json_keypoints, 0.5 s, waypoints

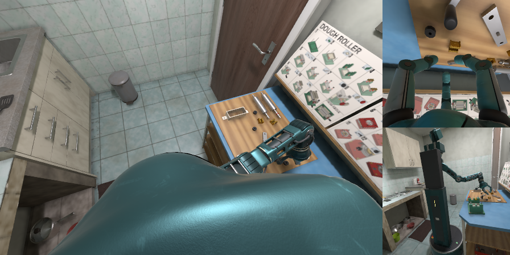R 138 -586 95, 10 -49 -86, 94 -25 25, 40, tips 0 -28 153, 24 14 152, -24 14 152. Base. Camera 91 -22 781, 45 -16 -88, -34 -94 0
{"arm": {"points": [126.8, -526.9, 198.3, 110.5, -579.0, 87.3, 166.4, -593.6, 102.0], "thumb": [0.0, -28.3, 152.5], "index": [24.2, 14.0, 152.5], "middle": [-24.3, 14.0, 152.3]}, "base": [0.0, 0.0, 0.000]}

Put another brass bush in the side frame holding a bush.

{"arm": {"points": [163.3, -533.6, 174.7, 139.9, -598.8, 72.2, 192.7, -619.9, 91.1], "thumb": [0.0, -28.4, 152.5], "index": [23.5, 14.1, 151.7], "middle": [-24.2, 14.4, 152.3]}}
